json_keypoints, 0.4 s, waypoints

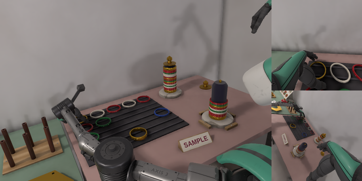R 420 -198 365, 0 -1 -100, 87 50 -1, 96, tips 15 -12 123, 21 106 124, 4 106 125, -13 107 122, -28 104 102. L 826 435 27, 31 -48 -82, -89 -45 -8, 86, tips 15 3 124, 24 -97 126, 6 -97 125, -10 -40 66, -21 -39 59. Base. Camera -43 504 507, 84 -35 -41, -41 -91 -9
{"right": {"points": [420.7, -196.8, 485.0, 370.1, -226.5, 365.3, 470.6, -168.7, 364.6], "thumb": [15.0, -12.0, 123.1], "index": [21.1, 105.6, 124.2], "middle": [4.0, 106.3, 125.3], "ring": [-12.5, 106.7, 121.6], "little": [-28.1, 104.4, 102.2]}, "left": {"points": [788.2, 493.2, 125.4, 778.9, 411.7, 23.2, 873.0, 458.8, 31.6], "thumb": [15.0, 3.4, 124.3], "index": [23.9, -97.1, 125.6], "middle": [6.4, -97.2, 125.2], "ring": [-9.9, -39.8, 66.0], "little": [-21.0, -39.1, 59.2]}, "base": [0.0, 0.0, 0.000]}

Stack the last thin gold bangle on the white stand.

{"right": {"points": [420.4, -197.0, 485.1, 369.8, -226.8, 365.4, 470.3, -168.9, 364.7]}, "left": {"points": [787.7, 493.3, 125.0, 782.7, 413.9, 23.2, 868.5, 456.8, 30.9], "thumb": [16.5, -5.6, 124.8], "index": [24.0, -97.9, 125.5], "middle": [4.4, -91.2, 125.2], "ring": [-10.2, -40.5, 66.1], "little": [-20.7, -39.1, 59.1]}}
